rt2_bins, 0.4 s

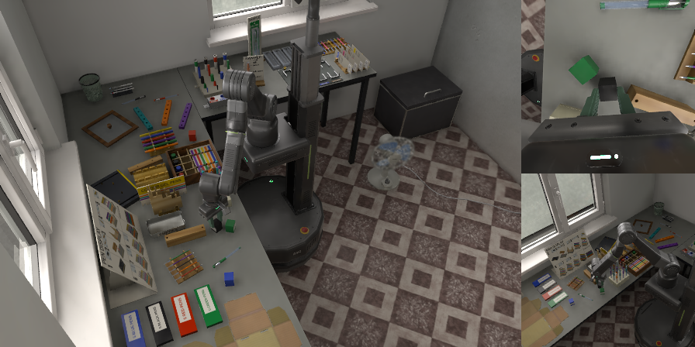R 431 344 49, 0 0 -100, 94 35 0, 33. Base. Camera 735 1463 1514, -28 -63 -72, -90 43 -2

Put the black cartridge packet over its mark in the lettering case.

0 128 128 151 128 128 128 186 128 128 128
